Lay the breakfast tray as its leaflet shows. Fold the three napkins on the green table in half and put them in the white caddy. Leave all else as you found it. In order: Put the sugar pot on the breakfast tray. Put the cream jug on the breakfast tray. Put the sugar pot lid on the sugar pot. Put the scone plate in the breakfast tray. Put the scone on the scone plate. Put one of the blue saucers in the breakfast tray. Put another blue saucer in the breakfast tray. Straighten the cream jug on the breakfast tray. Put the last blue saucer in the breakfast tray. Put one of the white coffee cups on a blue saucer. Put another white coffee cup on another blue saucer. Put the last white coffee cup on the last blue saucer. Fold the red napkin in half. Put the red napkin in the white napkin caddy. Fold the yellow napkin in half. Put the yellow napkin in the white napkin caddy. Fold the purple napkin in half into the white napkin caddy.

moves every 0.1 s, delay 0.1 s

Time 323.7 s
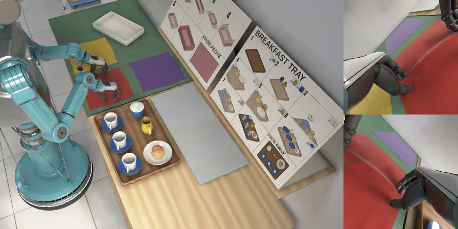C550 R417845562501600501591498542029t515516624i521562625m504556626e368815485 L397845605502600501409502458024t515485624i522447626m504445626e306815617

Rt501519497i499490497m500495497 Lt501482497i499511496m500505497
Rt503534491i499481492m501490494 Lt503466492i498520491m501510494
Rt504544484i499475488m501487493 Lt504456483i496526484m501514491
Ri499481491m501488495 Lt504464485i497519488
Rt503525488i499482492 Lt506465484m500508497
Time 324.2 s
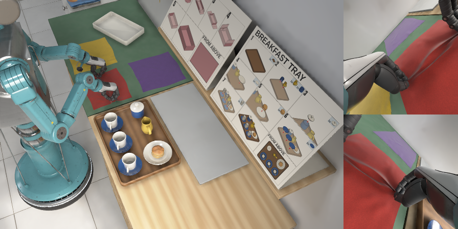C550 R416846562501600501591499542000t516537621i520550621m505547621e367815485 L397846605502600501409502458000t514471623i520460622m505457621e306815617

R500502499t504526487i499481491m501491497 L500502501t508467485
R500503499t504527486i499480490m501491496 Lt508467485m501510497
Rt504528487i498479490m502490496 L500503501m500511495
Rt503526487i498480490m501490495 Lt508468485
R500503499t503527487i498478489 Lt508467484m501510494
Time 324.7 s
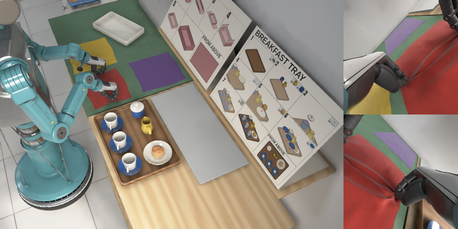C550 R416846562501600501591498542000t517541620i521548623m505543622e367815485 L397846605502600501409502458000t511465622i520461621m504457623e306815617

Rt503526487i497475487
Rt503526486
Ri497474485
Rt504527485m501491494
Ri496474485
hold
R500503500
hold
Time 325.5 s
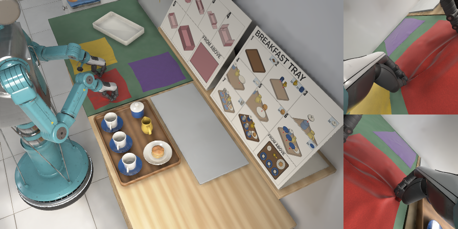C550 R416846562501600501591498541000t516544620i522549625m504542623e367815485 L397846605502600501409502458000t511464622i520461621m505457623e306815617

Ri496474485 L499503501
hold
R500502501
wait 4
R500502500
R500500500 L500501501
R500498500 L500499501
R501496500 L500497501
R501493500 L500494500
R500491500 L500491500t508468484
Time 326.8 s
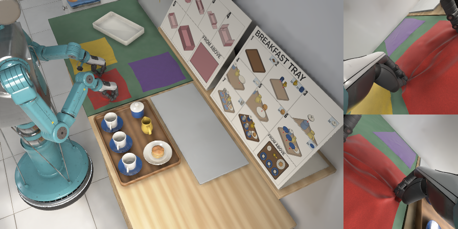C550 R416845562501600501591499542000t516544620i522549625m504543624e367815485 L397845605501600501409501458000t511464622i520460622m504456624e306815617

R500488501501500499500 L500489500
R501485501500500498500i496472484 L500486501501500499500t508473486
R500483500501500498500 L500483500501500498500
R500484501 L501485500501500498500
L501491500i498513490m501508492
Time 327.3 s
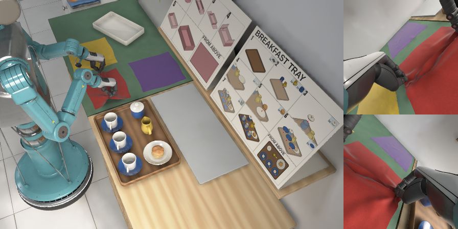C550 R417838562503600502591496542000t517545620i522550625m505541622e369814486 L397838605503600502409503458000t511459620i520461621m504455625e307814617

hold
Rm500497498 L500500500m501509493
R500500500m500498499 L500500500t507479490i498512493m501509495
Lt505487494i500507496m501506497
Ri497475486m500502500 Lt504494497i501503499m499503498
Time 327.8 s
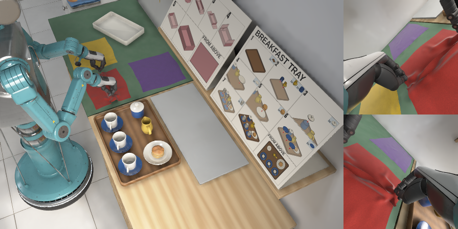C550 R417836562504600502591496541000t515546620i522549625m505536618e369814486 L397836605504600502409504458000t512456620i520459622m506451625e308814617

Ri497475485 Lt503502500i502498501m497501499
Rt505524486i497477486m500503501 Lt503505501i503496502m499499500
Rt503510495i499492496m498512505 Lt501512502i502489504m499491502e501499504
R501501499t500484502i501514501m496529508 L500501501t501522503i503474505m499482502
R502502498500500501500t499467504i502530502m498541508 L499502502500500501500t501526503i501467503m500476501
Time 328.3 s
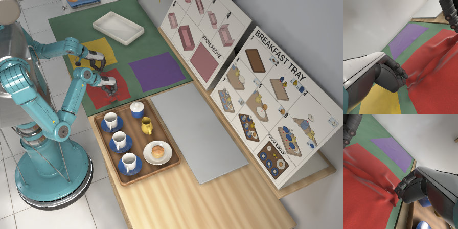C550 R417836562504600502591496541000t516548619i522552626m505539618e369814486 L397836605504600502409504458001t513464621i524451625m503446626e308814618

R503502497t498465504i500526500m499534506 L499502503499500501500m501477500
R503502497499500501500t499478502i499518500m501518501 L499502503499500501500t501510501i498485499m501485499
R503502497499500501500i499506499 L499503504499500501500
R503503498499500501500 L499504504i498498499m500498499
R503503498 L499504503500500501500t501500500e500498506
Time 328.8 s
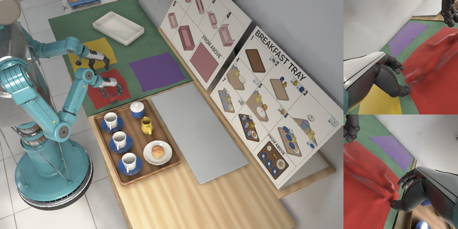C550 R418837561502600501591498542050t514514623i522580626m503579625e370814486 L397837607502600501409502458052t513487624i523420627m504420626e308814619

R502503498500500501500t501500501i500499500m501500500 L499504502t501499500e500498505
R501504498t501501501i499499499 L500504501500500501500i499501500m501501500
R501506499 L500505501t501499501
R501506499 L500505500
R500506500 L499506501
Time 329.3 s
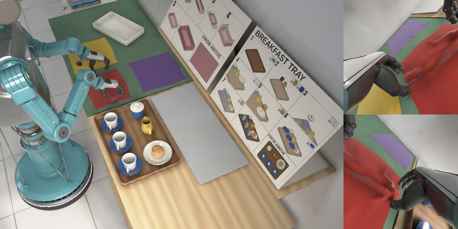C550 R419839560501600501591499542050t515514624i521579625m504579626e370814485 L396840608501600501409501458050t515486624i521421626m504421625e308813620

R500506500 L499506501i500500499
R500506500 L500506501
R501506499 L501505500
R500506499 L500505500
R500505499 L500505500
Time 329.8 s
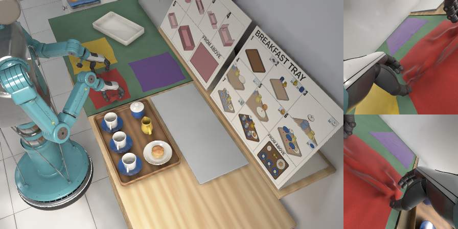C550 R419843560501600501591499542050t515514624i521579625m504579626e369814484 L396842608501600501409501458050t515486625i521421625m505421625e307814620

R500503500
R500502500 L500502500
hold
R500501500
hold
hold
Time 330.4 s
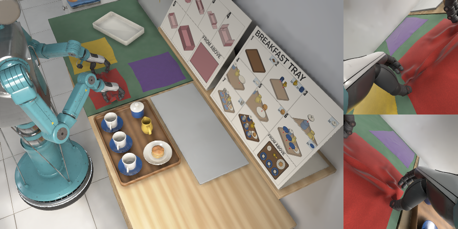C550 R419844560501600501591499542050t515514624i521579625m504579626e368814484 L396844608501600501409501458050t515486625i521421625m505421625e306814620

hold
L500501500
R500501500 L500502500
R500502500 L500503500
R500503500
R500503500 L500502500
R500503500 L500502500
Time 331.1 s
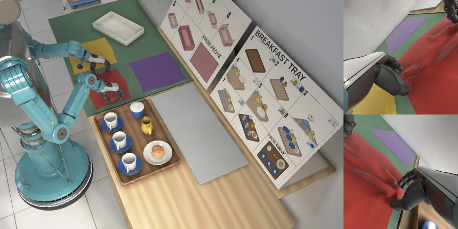C550 R419845560501600501591499542050t515514624i521579625m504579626e368814484 L396845608501600501409501458050t515486625i521421625m505421625e306814620

R500503500 L500503500
R500502500 L500503500
R500502500
hold
hold
hold
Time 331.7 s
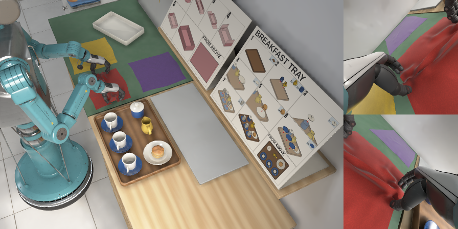C550 R419845560501600501591499542050t515514624i521579625m504579625e368814483 L396845608501600501409501458050t515486625i521421625m505421625e306814620

Rt501497500i500503500m500504500 Lt500503500i500497501m500497500
Rt501490500i500509500m500511499 Lt500510499i500491500m500491500
Rt501482500i500514500m500519499 Lt501518499i500486500m500486500
Rt501474498i500516500m500523498 Lt501526498i500483500m500482500
Rt501469494i500516499m500517500 L499502499t501527496i500484500m500478499
Rt501474492i500512499 Lt500515497m499479498
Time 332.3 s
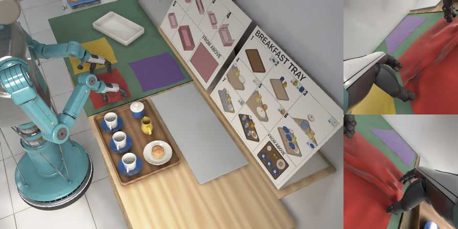C550 R419846560501600501591499542088t516495624i521596626m504601624e368814484 L396846608501600501409501458086t516506624i521403626m504407625e306814620

Rt500486494i500507499 Lt499501500m499483498
R500501500t499503502 Lt499494502
R500502500t499510505m500502501 L500501501m500504501
L500502501t500496501m501508501
Rt500506502m500503500 Lt500496501m501508501
